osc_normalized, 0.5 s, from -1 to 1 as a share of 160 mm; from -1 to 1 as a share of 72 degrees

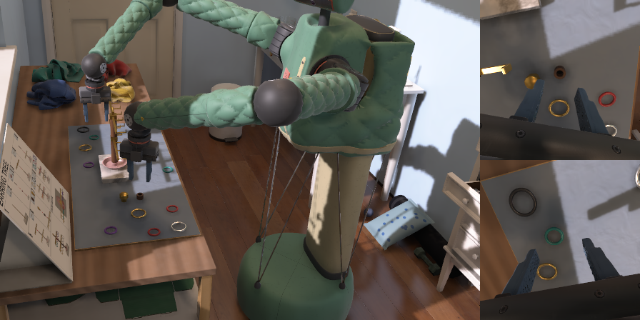R 841 -218 90, 1 0 -100, -100 0 -1, 62. L 741 236 92, 0 0 -100, -92 39 0, 44. Base. Camera 933 1677 973, -30 -82 -49, -95 30 8

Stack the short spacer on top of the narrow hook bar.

[-0.003, -0.003, 0.002, 0.000, 0.000, 0.000, -0.12, 0.002, -0.004, -0.119, 0.000, 0.000, 0.000, 0.20, 0.000, 0.000, 0.000]
